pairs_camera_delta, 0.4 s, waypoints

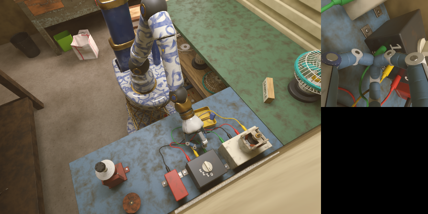R 181 172 732, 44 88 17, -62 44 -66, 1, tips 0 -10 133, 5 3 131, -8 5 133. Base. Camera 775, -7 -50 -86

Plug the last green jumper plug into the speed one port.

position x=-1 y=-1 z=+1 rotation rx=+0.1 ry=+0.1 rz=+0.2 grip=+18 thumb thumb_x=+0 thumb_y=-7 thumb_z=+0 index index_x=+9 index_y=+5 index_z=+1 middle middle_x=-7 middle_y=+3 middle_z=+0 | base forward=+0 left=+0 turn_left=+0.0
